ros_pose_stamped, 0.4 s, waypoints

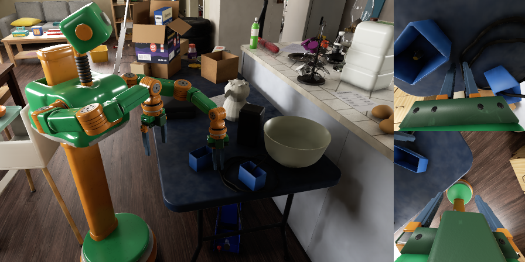R 328 34 192, 0 0 -100, 0 -100 0, 80. L 482 230 26, 15 -15 -98, 79 62 2, 17. Camera 876 -553 743, -46 72 -53, 84 54 0
right_pose: {position: {x: 0.3281, y: 0.0339, z: 0.1915}, orientation: {x: 1.000, y: 0.000, z: 0.000, w: 0.001}}
right_gripper: {position: 0.0800}
left_pose: {position: {x: 0.4818, y: 0.2304, z: 0.0264}, orientation: {x: 0.435, y: 0.894, z: -0.034, w: 0.098}}
left_gripper: {position: 0.0171}

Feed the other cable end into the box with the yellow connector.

left_pose: {position: {x: 0.4817, y: 0.2311, z: 0.0130}, orientation: {x: 0.436, y: 0.894, z: -0.034, w: 0.098}}
